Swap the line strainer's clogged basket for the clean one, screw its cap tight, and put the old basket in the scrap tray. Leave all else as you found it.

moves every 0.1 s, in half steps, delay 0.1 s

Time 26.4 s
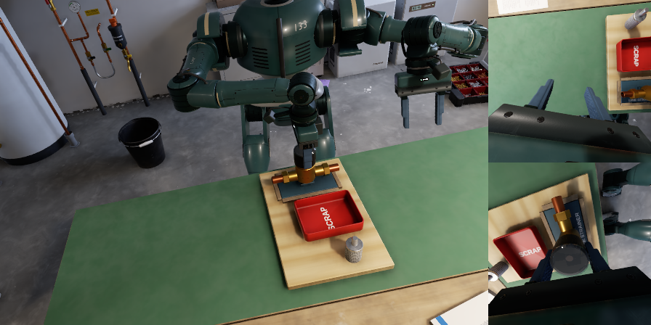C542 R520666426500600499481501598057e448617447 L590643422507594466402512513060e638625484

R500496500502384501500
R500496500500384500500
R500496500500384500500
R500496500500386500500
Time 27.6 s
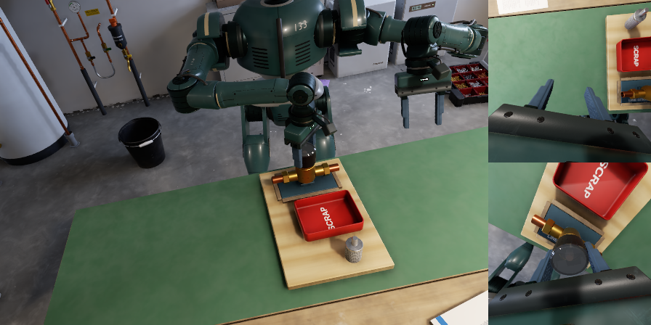C542 R520666426501600500445500417057e447617447 L590643422507594466402512513060e638625484

hold
hold
R500496500500500500513
R500500500500504500500
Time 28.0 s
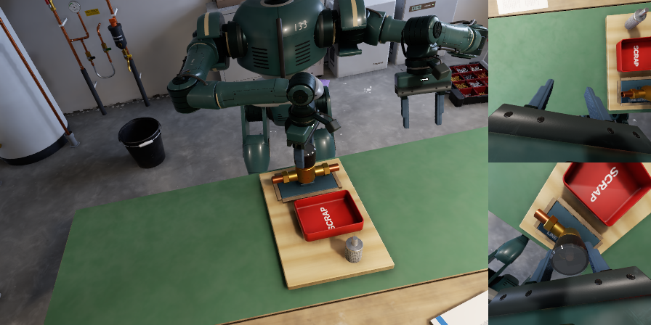C542 R520666426500600500454500411057e447618447 L590643422507594466402512513060e638625484

R499500502500520500500
R499504502500542500500
R500502500500568500500
R500502500502590501500
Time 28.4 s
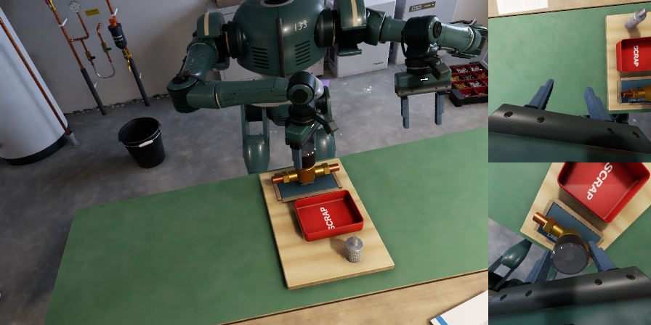C542 R520665427501600500442500419070e447617447 L590643422507594466402512513060e638625484

R500502500502600501500
R500500500500602500500
R500500500500602500500
R500500500500602500500
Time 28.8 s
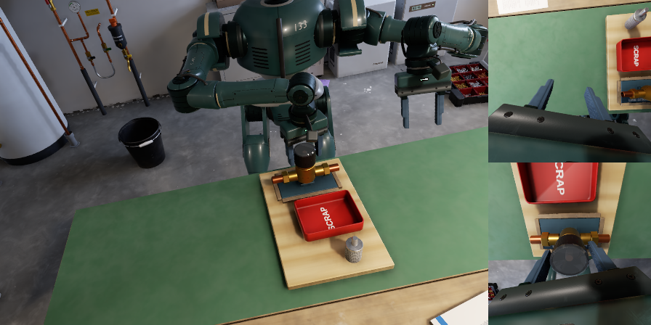C542 R520666426501600500404501474070e447617447 L590643422507594466402512513060e638625484

R500500500502602501500
R500500500500602500500
R500500500500602500500
R500500500500602500500
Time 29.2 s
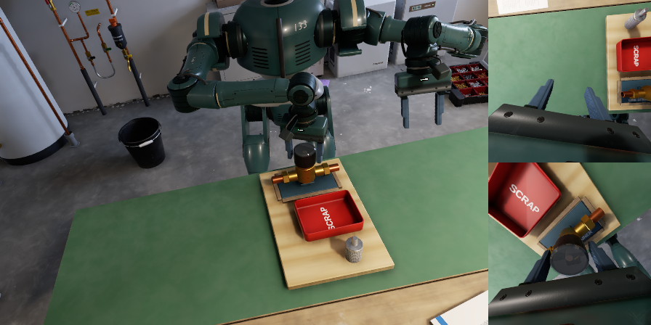C542 R520666426500600500410500544070e448617447 L590643422507594466402512513060e638625484

R500500500500602500500
R500500500500600500500
R500500500500582500500
R500500500500560500500
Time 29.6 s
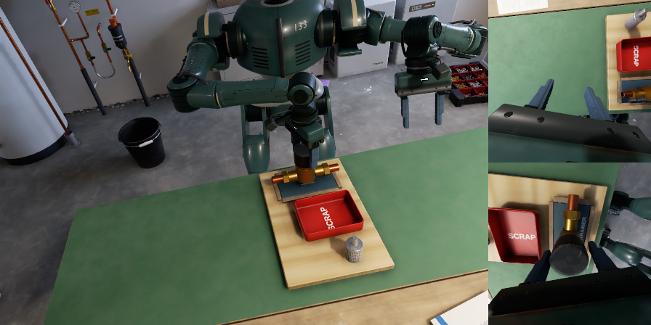C542 R520666426500600500455500589070e447617447 L590643422507594466402512513060e638625484

R500500500500532500500
hold
hold
R500500500500500500476
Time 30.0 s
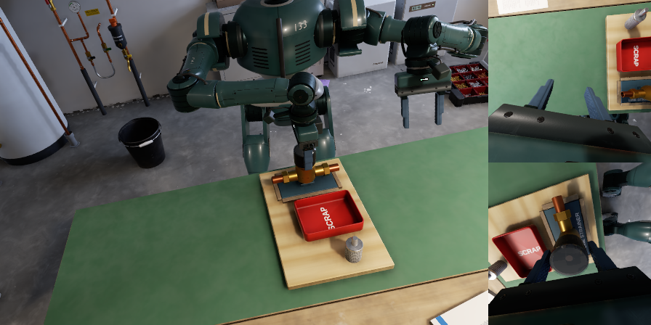C542 R520666426500600500490500599070e447617447 L590643422507594466402512513060e638625484

hold
hold
hold
hold
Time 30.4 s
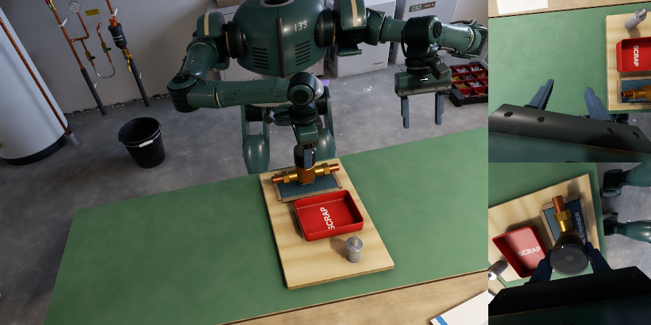C542 R520666426500600500490500599058e448617447 L590643422507594466402512513060e638625484

hold
R500500500500496500500
R500500500500480500500
R500500500500458500500
R500500500500430500500
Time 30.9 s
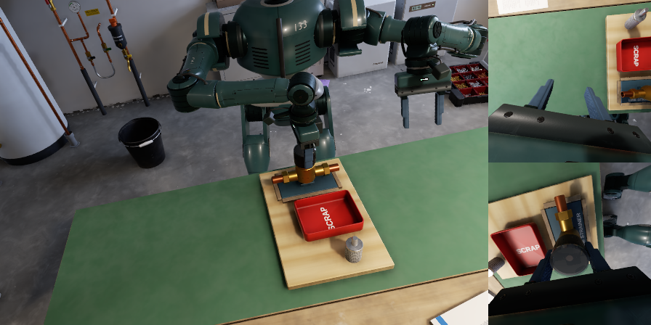C542 R520666426500600500484500599057e448617447 L590643422507594466402512513060e638625484

R500498500500410500500
R500498500500400500500
R500498500500398500500
R500498500500398500500
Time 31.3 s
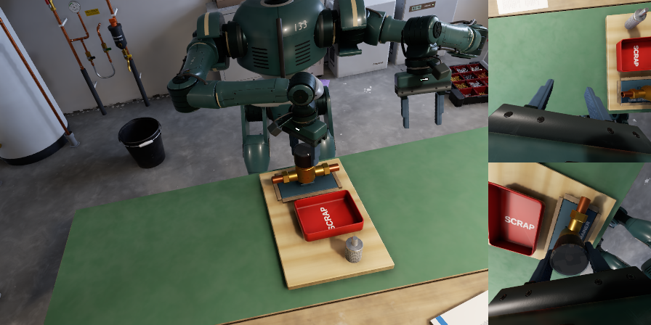C542 R520666426500600500426500567057e448617447 L590643422507594466402512513060e638625484

R500498500500398500500
R500498500500398500500
R498496499500398500500
R498496499500396500500
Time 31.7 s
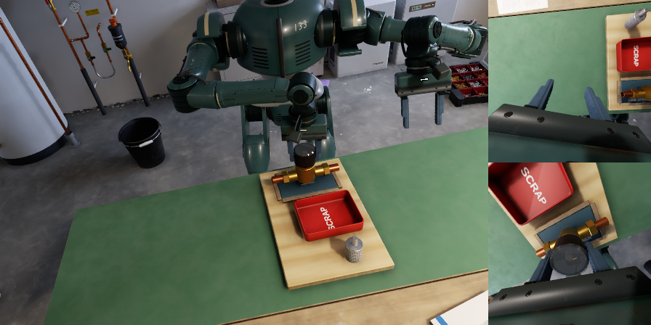C542 R520666426500600500400500501057e448617447 L590643422507594466402512513060e638625484

R500496500500396500500
R500494500498398499500
R500494500498402499500
R498496499500418500500
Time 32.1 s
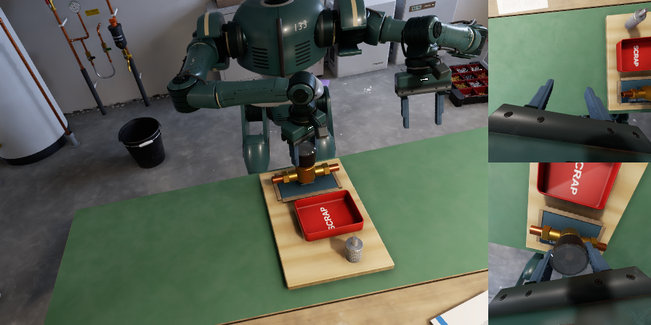C542 R520665426501600500425500434057e448617447 L590643422507594466402512513060e638625484

R500500500502440501500
R500500500500468500500
hold
hold
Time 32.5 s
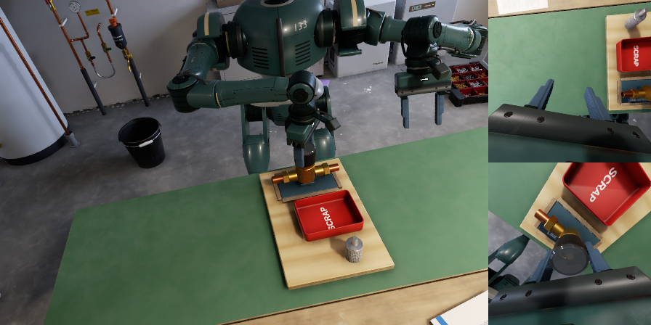C542 R520665426500600500453500411057e448617447 L590643422507594466402512513060e638625484

hold
R500486500
R500470500
R500450500
R496440499
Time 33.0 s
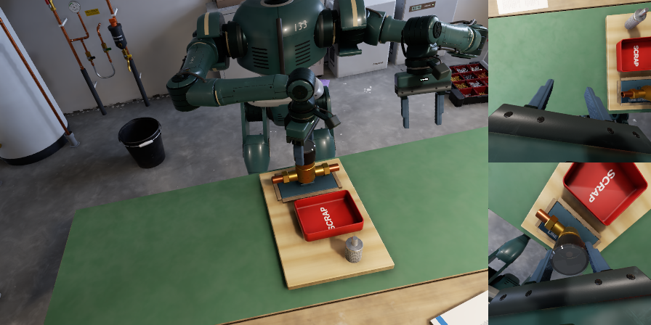C542 R520662426501600500454500411057e447616448 L590643422507594466402512513060e638625484

R480440495498510499500
R460450492496520501500 L497500501
R443470488492530499500 L484500503502502501500
R435488486490534499500 L466500505502504501500
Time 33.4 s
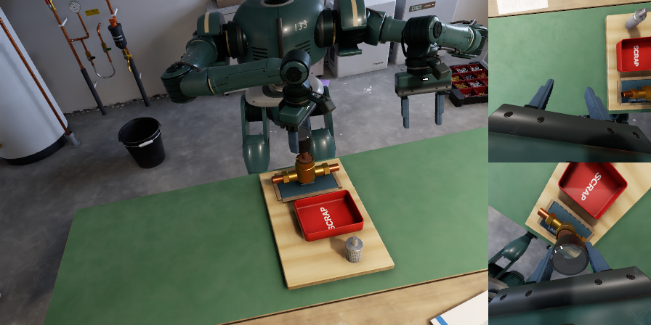C542 R516650426501600498448499415057e445610448 L590643422507594466402512513060e638625484

R431498484491536497500 L435502509503510503500e483492469
R431498486491536497500 L407502512502514505500e472478454
R431496486491536497500 L391500515502516505500e464478445
R431496484491536497500 L385500515502516505500e454480437
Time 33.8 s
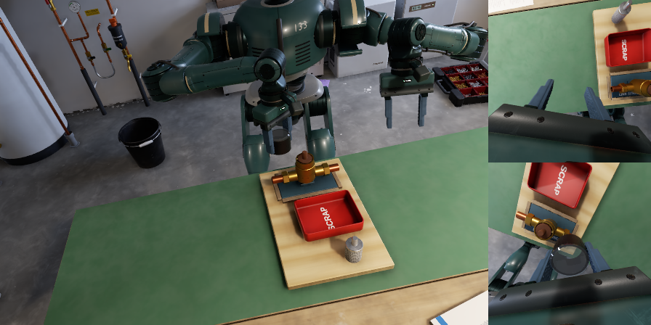C542 R502649423501600491428494431057e431609452 L578643424503595467402510519060e635623478

R431498484491536495500 L384502517504518506500e450478438
R431498486489536494500 L384504517504518508500
R431496486489536494500 L384502517502518507500
R431498486492536493500 L384504517502518507500
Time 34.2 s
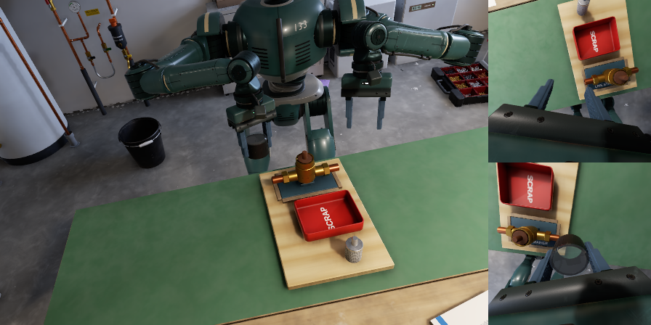C542 R487648419502599483412493452057e418610457 L554644427496595469405506531060e624619465

R429496484491536490500 L383502514502518507500
R431496484491536490500 L390506512502516507500
R435496486490534492500 L413520507501512504500
R441496488492530493500 L437534499499508504500
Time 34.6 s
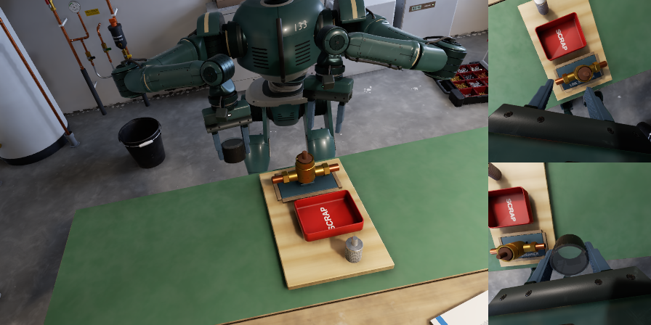C542 R473647416502597476403497477057e407611465 L530645430488595472410501543060e607620453

R455498490494524494500 L465540492
R470498494495514496500 L486534491
R486500497498506499500 L498520495
R496500499500502500500 L501508498
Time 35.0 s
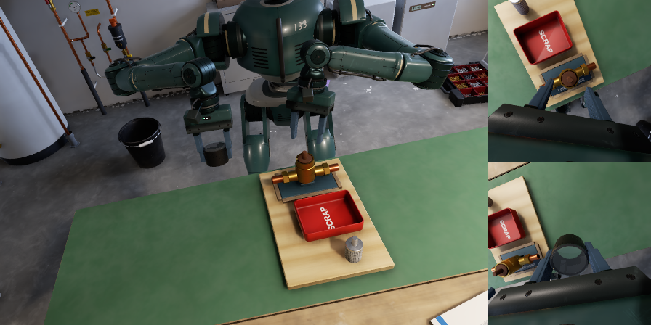C542 R463647414502596471400500495057e400613470 L521652429486595472411500546060e601623450

R500500500
hold
hold
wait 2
L499514497500502500470
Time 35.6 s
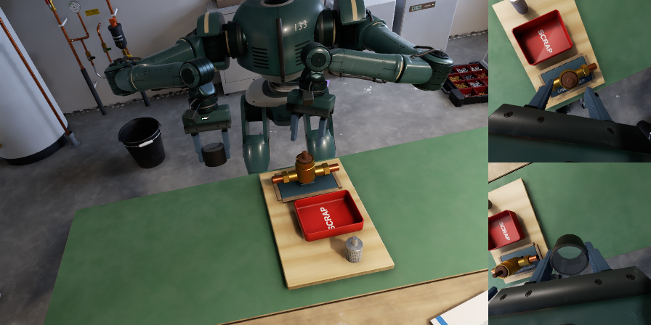C542 R462647414502596471400501495057e400613471 L521653429485595472411500546060e601624450

L496528494
L494536492
L493536491
L494534492
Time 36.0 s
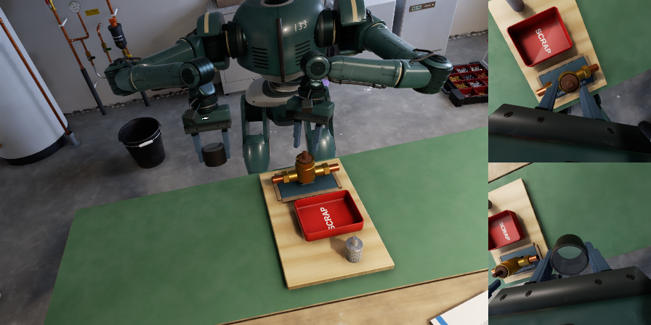C542 R462647414502596471400500495057e400613471 L521657428485595472412500547041e601626450

L496526492500502500500
L499514496
hold
L500500500
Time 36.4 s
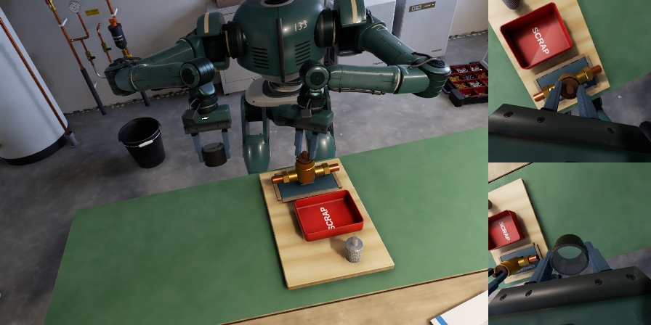C542 R462647414502596471400500495057e400613471 L520663427485595472412500548030e601629450

hold
L500500500500500500470
hold
hold
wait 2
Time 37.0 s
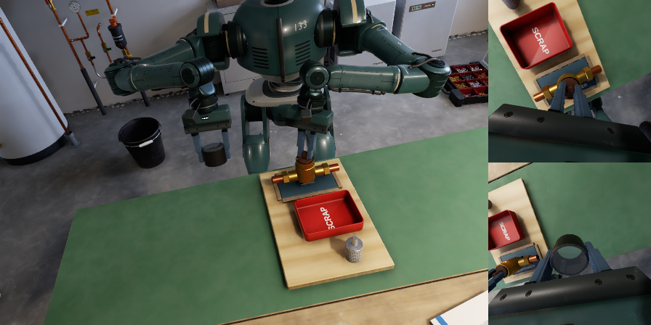C542 R462647414502596471400501495057e400613471 L520663427485595472412500548016e601629450

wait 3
L503488499
L501474498
L501456498500498500500
L500444500
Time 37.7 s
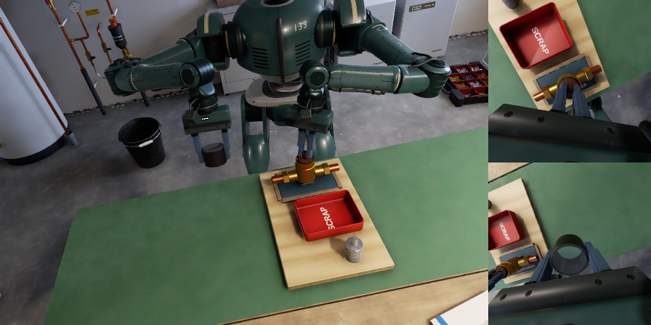C542 R462647414502596471400501495057e400613471 L520662427485595473412499548013e601629450

L500440500
L500432500
L502424494
L504424482498498499500
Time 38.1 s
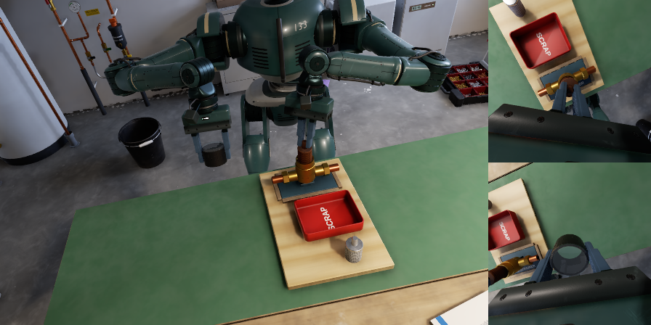C542 R462647414502596471400500495057e400613471 L520651427485595473412499547013e599623449

L513468451501494498500
L520512418500488500500
L527536399500484500500
L528542397500484500500
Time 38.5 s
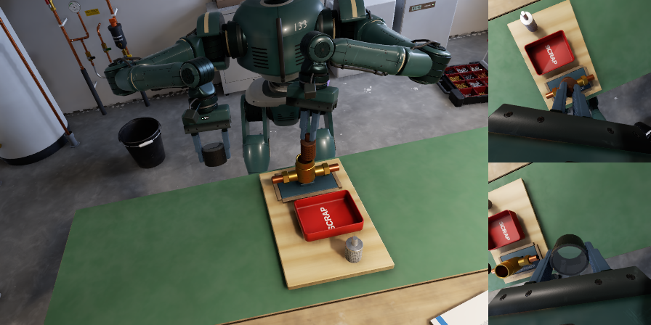C542 R462647414502596471400501495057e400613471 L521642420486595472411500545013e598618449

L527544399500486500500
L527548406498486499500
L519558428498490499500
L511566455498494499500
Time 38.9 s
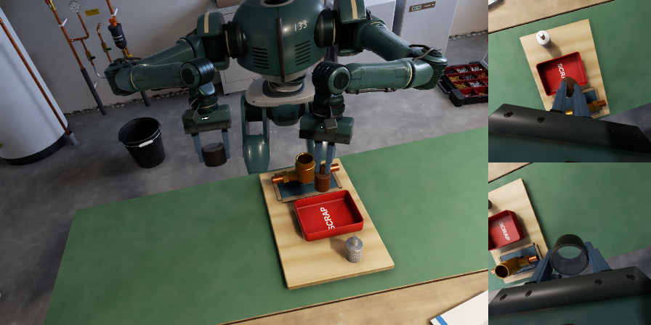C542 R462647414502596471400500495057e400613471 L527651396489595471406499533013e596622448

L505560479
L502544494
L500522500
hold
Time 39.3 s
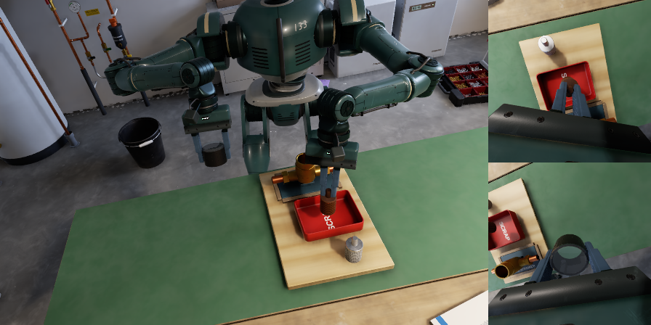C542 R462647414502596471400500495057e400613471 L529662390490595470405500531013e595627448

hold
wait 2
L502512501500498500500
L502524501
L502536501
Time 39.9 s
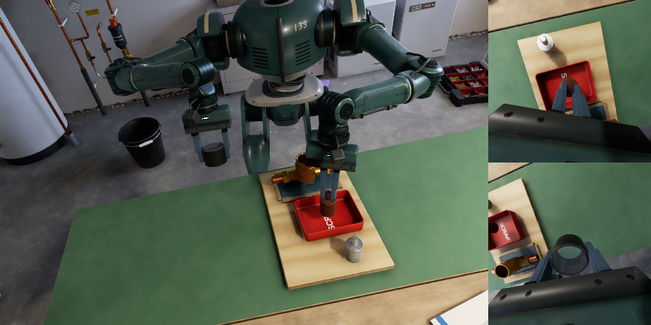C542 R462647414502596471400501495057e400613471 L529664390490595470405500530013e595627448

L500540500498498499500
L500536500
L500526500
L502518501
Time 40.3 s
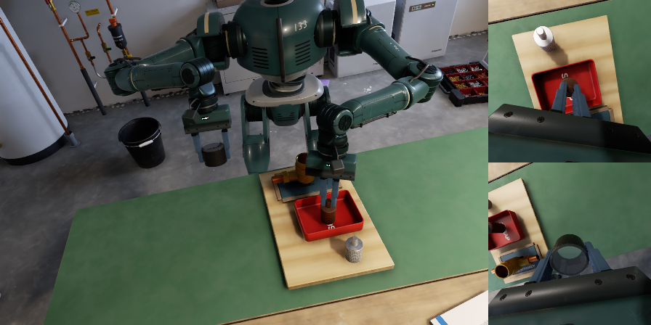C542 R462647414502596471400500495057e400613471 L529671390491595470404500529013e596631449

L502514501
L500508500
hold
hold
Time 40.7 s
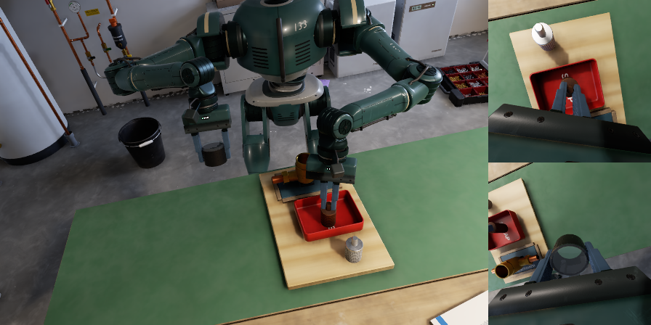C542 R462647414502596471400501495057e400613471 L529674390491595469404500529013e596632449

L501512498500500500540
L501508498500500500540
L501502498502500501540
L498492499502500501536
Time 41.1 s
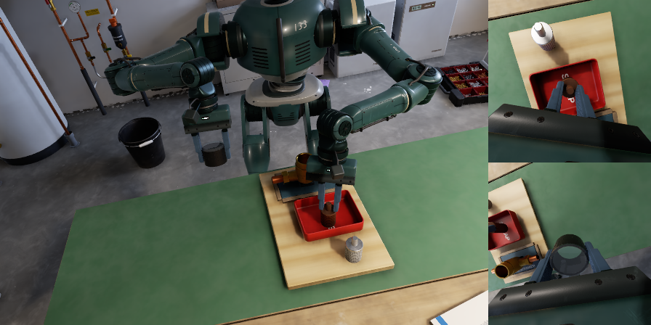C542 R462647414502596471400500495057e400613471 L529674390491595469404500529028e596632449

L498480499
L501466498
L505446491498500499500
L512436477498496499500
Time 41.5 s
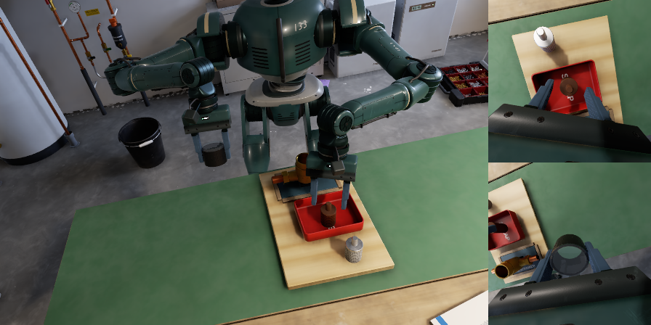C542 R462647414502596471400501495057e400613471 L529670390491595470404500529060e596631449

L527456448496492501500
L545488420493488502500
L551506410491486501500
L546510417491488501500
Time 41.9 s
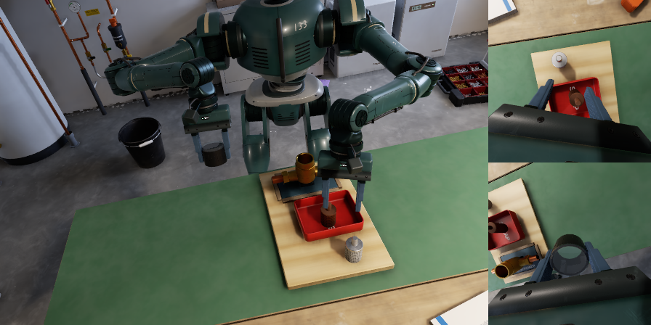C542 R462647414502596471400500495057e400613471 L536662377492594466403500523060e594626447

L533514444493492502500
L519518469496496501500
L507514487
L501506496
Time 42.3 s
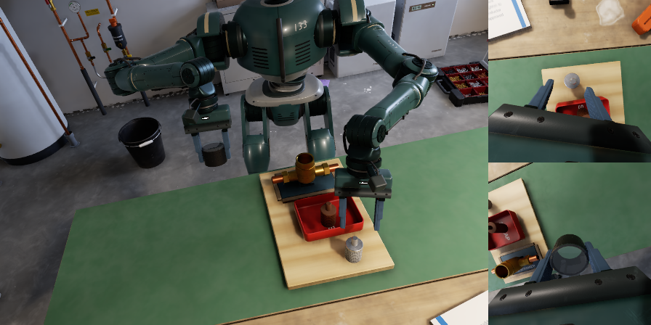C542 R462647414502596471400500495057e400613471 L541665367493592462402500518060e591626447

hold
hold
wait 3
L494512498500500500470
L487526493500502500500
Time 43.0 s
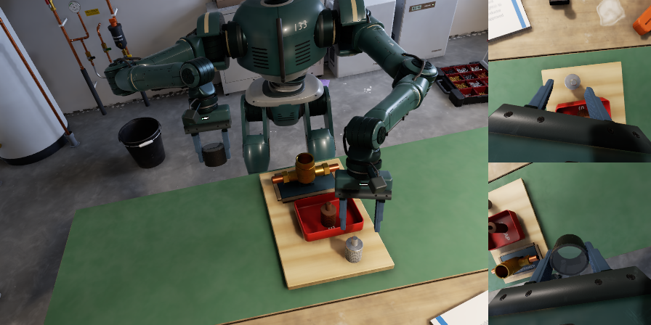C542 R462647414502596471400501495057e400613471 L541665367493592462402500518060e591627447

L486536491
L489536490497502501500
L493534489
L497526490
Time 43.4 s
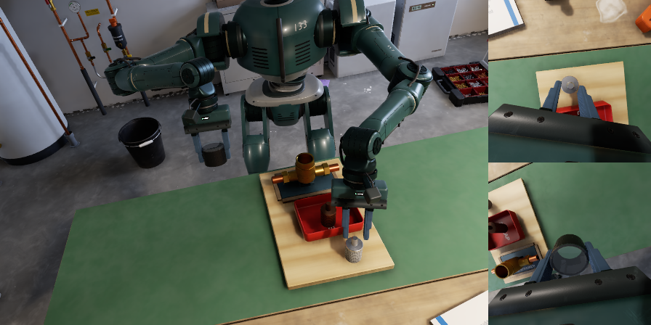C542 R462647414502596471400500495057e400613471 L539671366493592462402500519032e588629446

L498514495
hold
L500502500
hold
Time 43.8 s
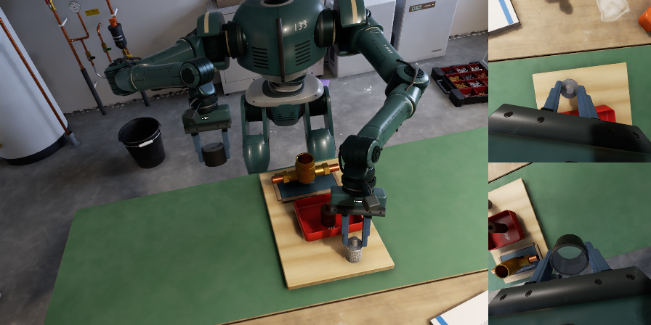C542 R462647414502596471400500495057e400613471 L539675364492592461402500519030e587631446

L500502500502500501470
hold
hold
hold
hold
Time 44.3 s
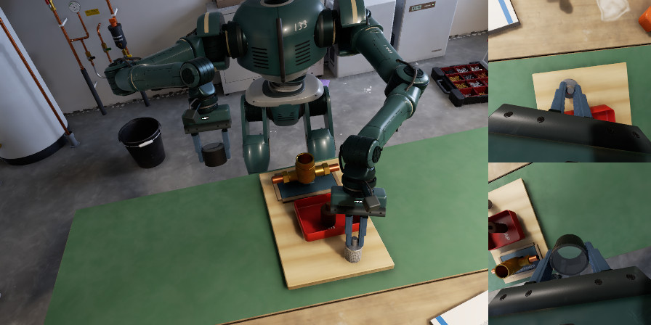C542 R462647414502596471400501495057e400613471 L539675364492592462402500519014e587631446

hold
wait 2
L500488500
L500470500
L499440497
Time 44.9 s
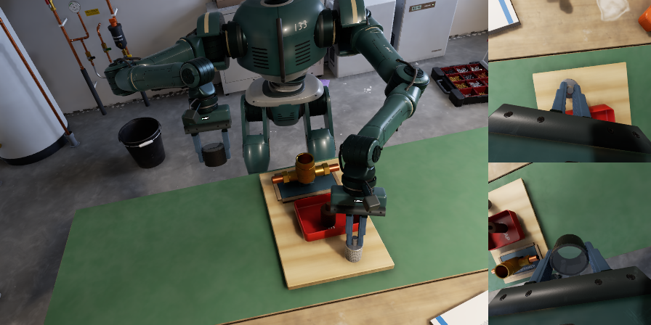C542 R462647414502596471400500495057e400613471 L539674364492592462402500519013e587630446

L500418500
L496408505
L494412517500502500500
L483432549500508500500
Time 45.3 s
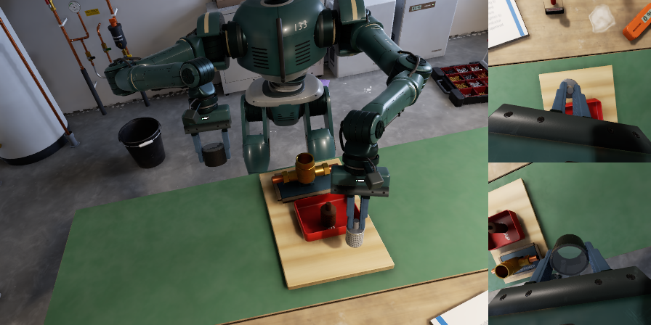C542 R462647414502596471400500495057e400613471 L538657365492592462402500520013e587623445

L474456580500512500500
L469474599500514500500
L467480605502514501500
L466482609503514499500
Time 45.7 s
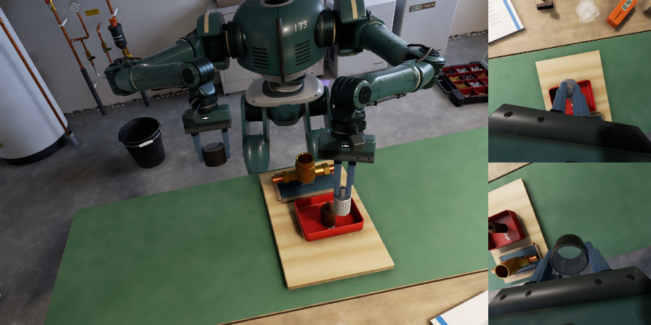C542 R462647414502596471400501495057e400613471 L533648382489592462404500528013e594620447

L465482606503514499500
L465482606502514501500
L464482608502514501500
L466482609502514501500
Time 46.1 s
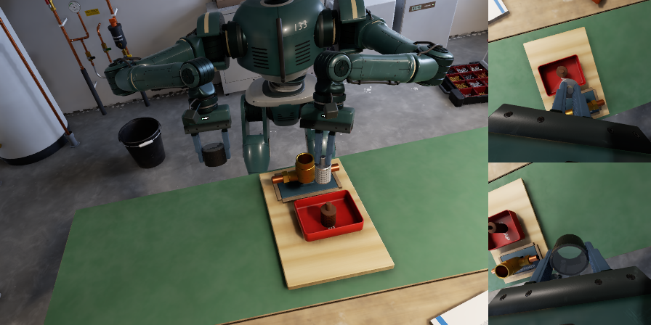C542 R462647414502596471400501495057e400613471 L526645404486592463407500537013e600620449

L467484605502514501500
L471498587502512501500
L475514570502510501500
L486526540502506501500
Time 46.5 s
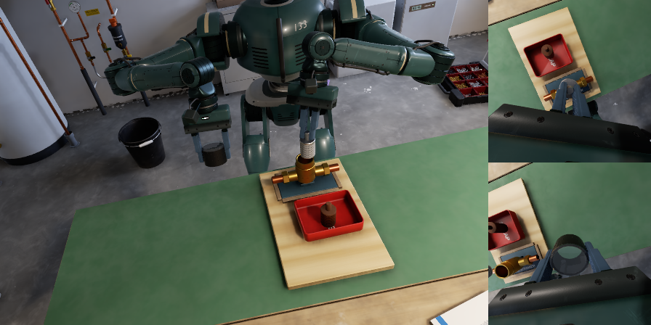C542 R462647414502596471400501495057e400613471 L520643423483592465411500545013e601619450

L495528515
L500520500
hold
L500500500
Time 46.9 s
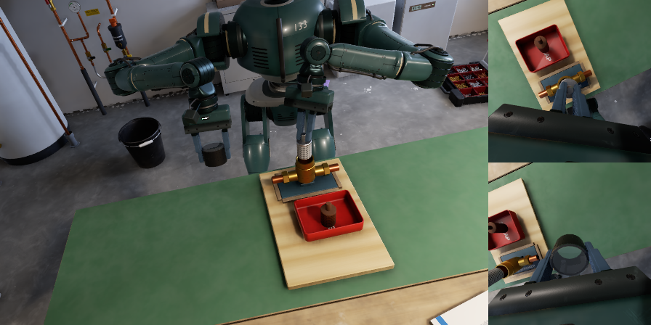C542 R462647414502596471400500495057e400613471 L519648426482592466412500547013e601622450

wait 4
L500506500
L500514500
L500520500
L500522500498502499500
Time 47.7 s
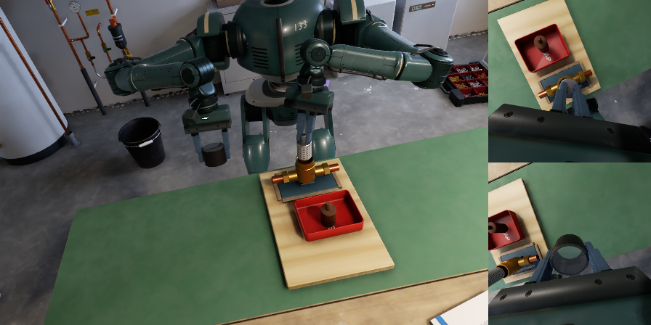C542 R462647414502596471400501495057e400613471 L519649426482592466412500547013e601623450

L500526500
L502530501500500500500
L500532500
L500534500
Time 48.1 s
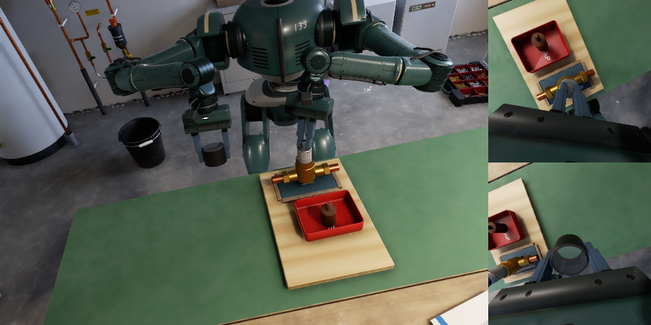C542 R462647414502596471400501495057e400613471 L519654426482592465412500547013e602626450

L500536500e505514504
L502536501e507510505
L502532501
L499526502
